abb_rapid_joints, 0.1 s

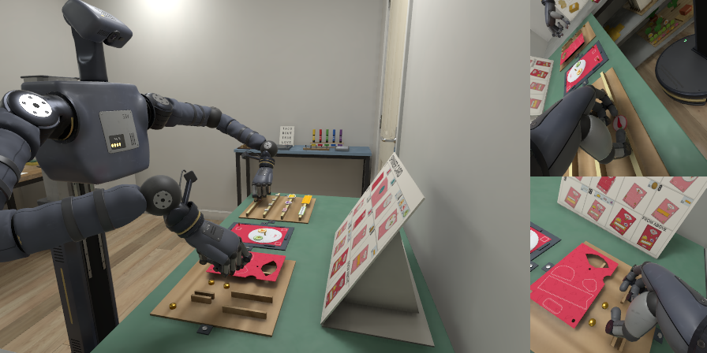R joints 38 52 -45 109 60 -62 39, 521 -183 59, -16 32 -93, 97 20 -9, 17, tips 17 25 106, 17 70 107, 7 44 75, -10 40 66, -21 39 60. L joints 52 81 -77 93 123 -62 -93, 398 395 9, 0 0 -100, -3 100 0, 14, tips 17 -27 106, 18 -67 107, 7 -44 73, -10 -41 65, -21 -40 58. Torso joints 677. Camera 798 -727 412, -31 92 -24, 95 31 -2
T_ROB_R: MoveAbsJ [37.7,51.7,-45.3,108.7,59.5,-61.8,38.7], vmax, fine, tool0;
T_ROB_R: g_MoveTo 17.1;
T_ROB_R: Set_thumb [17.2,24.5,106.2];
T_ROB_R: Set_index [17.1,69.6,107.3];
T_ROB_R: Set_middle [6.6,43.7,74.7];
T_ROB_R: Set_ring [-9.8,40.2,65.9];
T_ROB_R: Set_little [-21.3,39.2,59.5];
T_ROB_L: MoveAbsJ [52.0,80.6,-76.6,93.4,123.1,-62.1,-92.9], vmax, fine, tool0;
T_ROB_L: g_MoveTo 13.5;
T_ROB_L: Set_thumb [17.2,-26.7,106.0];
T_ROB_L: Set_index [17.7,-66.7,106.6];
T_ROB_L: Set_middle [6.6,-43.6,73.0];
T_ROB_L: Set_ring [-9.8,-40.7,64.7];
T_ROB_L: Set_little [-21.3,-39.6,58.3];
Set_torso [677.3];

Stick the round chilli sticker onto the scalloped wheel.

T_ROB_R: MoveAbsJ [37.7,51.7,-45.3,108.6,59.6,-61.8,38.6], vmax, fine, tool0;
T_ROB_R: g_MoveTo 17.3;
T_ROB_R: Set_thumb [17.5,24.3,106.2];
T_ROB_R: Set_index [16.8,68.8,107.2];
T_ROB_R: Set_middle [6.6,43.7,74.8];
T_ROB_R: Set_ring [-9.8,40.2,66.0];
T_ROB_R: Set_little [-21.1,39.2,59.6];
T_ROB_L: MoveAbsJ [52.0,80.6,-76.7,93.4,123.0,-62.0,-92.9], vmax, fine, tool0;
T_ROB_L: g_MoveTo 0.0;
T_ROB_L: Set_thumb [18.1,-32.1,104.5];
T_ROB_L: Set_index [18.2,-62.5,105.2];
T_ROB_L: Set_middle [6.6,-43.6,70.0];
T_ROB_L: Set_ring [-9.8,-40.6,61.7];
T_ROB_L: Set_little [-21.1,-39.6,56.4];
